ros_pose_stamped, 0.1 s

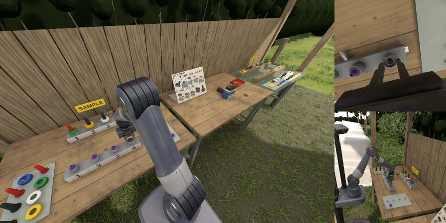R 506 79 947, 0 0 -100, 0 -100 0, 35. Base. Camera 11 108 1579, 62 -41 -67, -55 -84 0
pose: {position: {x: 0.5062, y: 0.0791, z: 0.9470}, orientation: {x: -1.000, y: 0.001, z: 0.001, w: 0.000}}
gripper: {position: 0.0355}
base: {forward: 0.0000, left: 0.0000, turn_left: 0.000}

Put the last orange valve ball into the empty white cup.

pose: {position: {x: 0.5108, y: 0.0711, z: 0.9524}, orientation: {x: -1.000, y: 0.001, z: 0.001, w: 0.000}}
base: {forward: -0.0001, left: -0.0001, turn_left: 0.000}
